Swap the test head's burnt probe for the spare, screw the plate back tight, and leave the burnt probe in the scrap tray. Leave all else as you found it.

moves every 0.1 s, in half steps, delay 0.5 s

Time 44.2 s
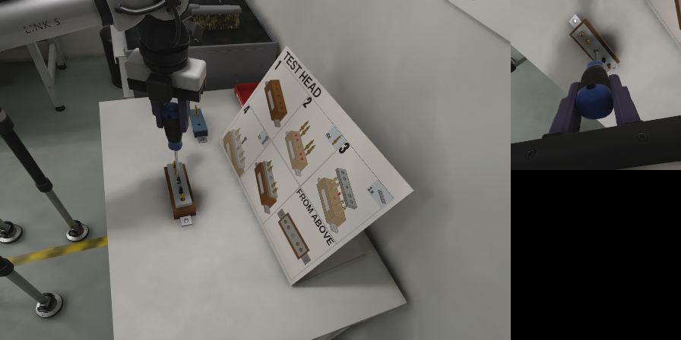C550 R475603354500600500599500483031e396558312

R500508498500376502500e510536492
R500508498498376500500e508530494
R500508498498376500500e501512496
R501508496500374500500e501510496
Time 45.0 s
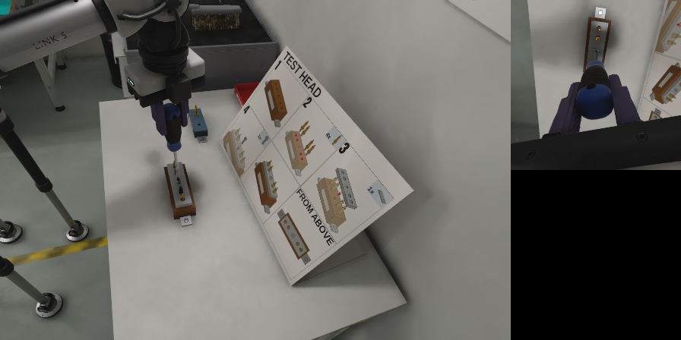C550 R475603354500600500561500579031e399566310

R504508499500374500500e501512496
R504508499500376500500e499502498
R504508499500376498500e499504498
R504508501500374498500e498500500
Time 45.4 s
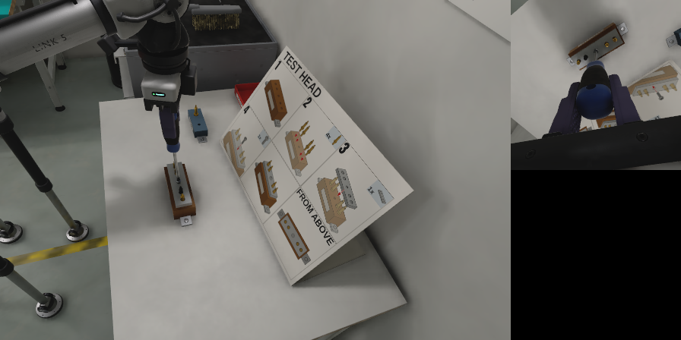C550 R475603353500600500479500598031e399566310

R504508501500374498500e498502500
R503508503500376500500e503514497
R503508503500376500500e499504498
R501508502500374500500e499504498
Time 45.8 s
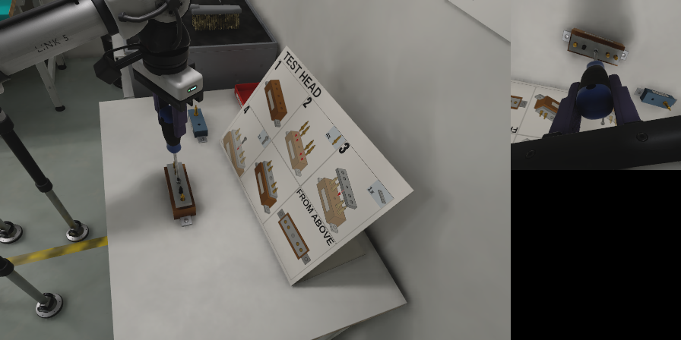C550 R475603353499600500412499547031e399566311

R501508502500374500500e497510495
R501508502500374500500e499504498
R501508502500384500500e500506498
R502508500502424500500e501512496
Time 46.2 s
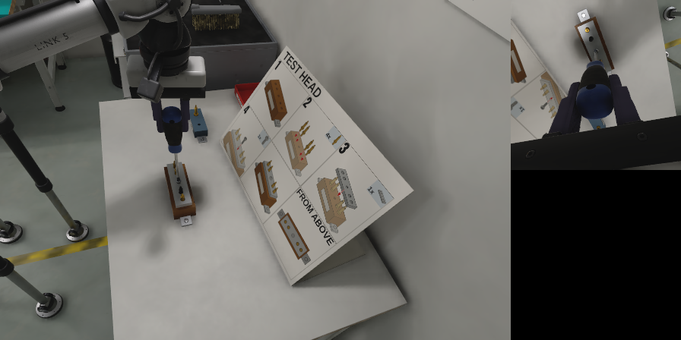C550 R475603353499600499407499463031e400566311

R502508500502468500500
hold
hold
R500490502500498500508
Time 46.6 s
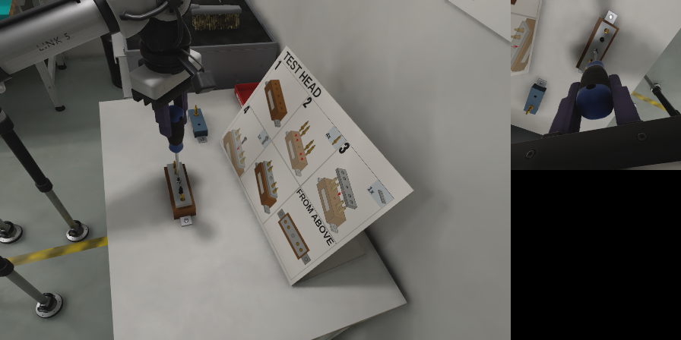C550 R475603354500600499468499405031e400566311

R502472500502502500500
R508458492503524497500
R515460481503552495500e490468508
R522480468504582493500e485470505
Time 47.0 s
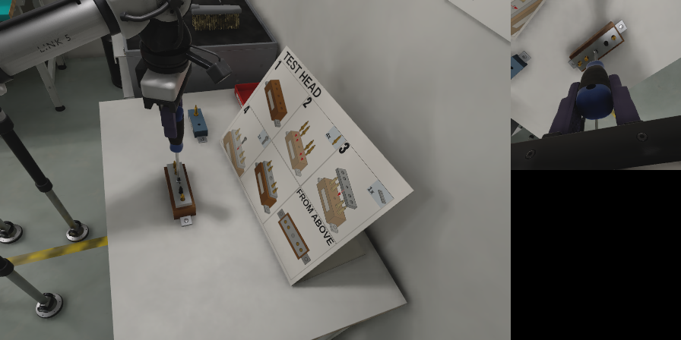C550 R476603354500600499490500400031e400567311

R528502461506600491500e484480500
R532516458508608492500e484490496
R533516456511610490500e486492497
R532518458512610491500e486492497
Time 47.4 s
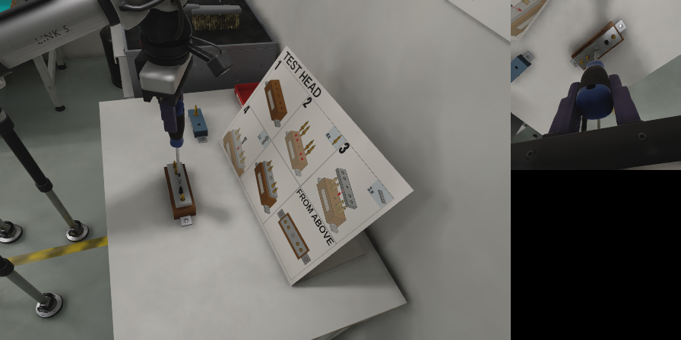C550 R477597353501600501480501402031e399563312

R532518458514610491500e488494497
R530516458516610493500e498518491
R530516458518610494500
R532518460522610493500
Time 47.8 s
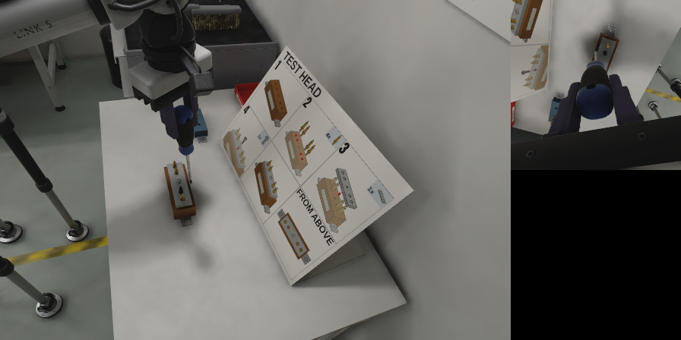C550 R483597345507600502421507439031e396560311

R532516458522608493500e497504497
R530516458524608493500e496500499
R528520459526604494500e493502496
R517534463527590488500e473516483
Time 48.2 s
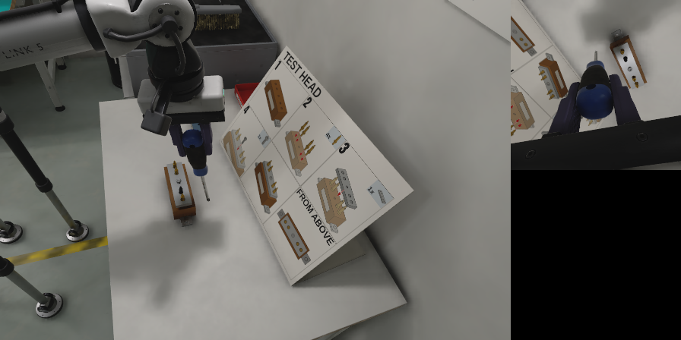C550 R489601336515599503402514514031e396563310

R501550467525570481500e450532470
R485562478518540477500e431544463
R472560487512514476500e426550464
R457558490507502479500e417550468
